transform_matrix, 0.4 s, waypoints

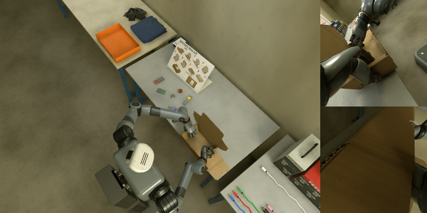R 582 -123 854, 91 -28 -32, 28 96 -3, 0, tips 15 35 108, 24 50 110, 6 45 63, -14 43 56. L 524 92 835, 0 -3 -100, -1 100 -3, 34, tips 17 -19 124, 26 -70 124, 6 -71 125, -15 -69 121. Base. Camera 24 -288 2438, 26 39 -88, 80 -59 -3
right matrix: -0.311 0.283 0.907 0.582 0.067 0.959 -0.276 -0.123 -0.948 -0.025 -0.317 0.854; gripper: 0.000; thumb: 0.015 0.035 0.108; index: 0.024 0.050 0.110; middle: 0.006 0.045 0.063; ring: -0.014 0.043 0.056
left matrix: -1.000 -0.008 0.000 0.524 -0.008 0.999 -0.032 0.092 0.001 -0.032 -0.999 0.835; gripper: 0.034; thumb: 0.017 -0.019 0.124; index: 0.026 -0.070 0.124; middle: 0.006 -0.071 0.125; ring: -0.015 -0.069 0.121
base: 0.000 0.000 0.000

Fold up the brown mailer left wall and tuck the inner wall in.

right matrix: -0.275 0.284 0.919 0.583 0.062 0.959 -0.278 -0.124 -0.959 -0.019 -0.281 0.849; thumb: 0.020 0.054 0.096; index: 0.023 0.033 0.097; middle: 0.006 0.045 0.064; ring: -0.013 0.043 0.056
left matrix: -1.000 -0.008 0.000 0.525 -0.008 1.000 -0.008 0.094 0.000 -0.008 -1.000 0.829; gripper: 0.035; thumb: 0.017 -0.021 0.123; index: 0.026 -0.074 0.125; middle: 0.006 -0.073 0.125; ring: -0.015 -0.074 0.121
